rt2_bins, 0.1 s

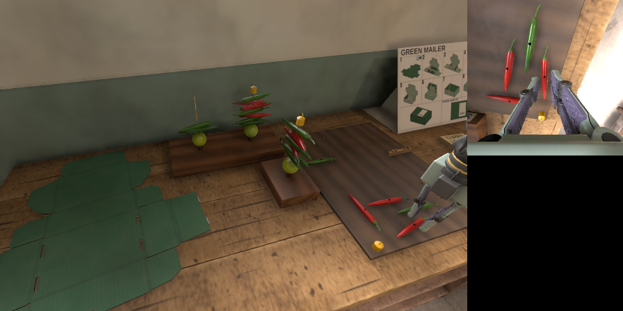R 604 -364 918, 0 0 -100, -80 -60 0, 21. Base. Camera 240 12 1358, 75 11 -65, 15 -99 0

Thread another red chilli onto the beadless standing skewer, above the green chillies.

0 128 128 125 128 128 128 210 128 128 128
